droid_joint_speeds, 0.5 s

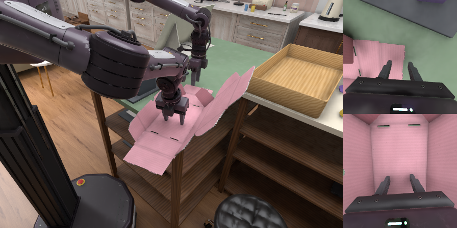R joints 72 18 -103 82 -53 -14 85, 474 19 17, 11 23 -97, 91 -42 0, 55. L joints 77 28 -103 45 -69 9 79, 595 285 38, -3 -6 -100, 50 86 -7, 45. Torso joints 850. Base. Camera 417 -625 544, 6 79 -61, 100 -6 1

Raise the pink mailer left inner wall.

[0.00, 0.00, 0.00, 0.00, 0.00, 0.00, 0.00, 0.50, -0.09, -0.32, -0.11, -0.45, 0.07, 0.15, -0.20, 0.59, 0.000, 0.000, 0.000, 0.000]
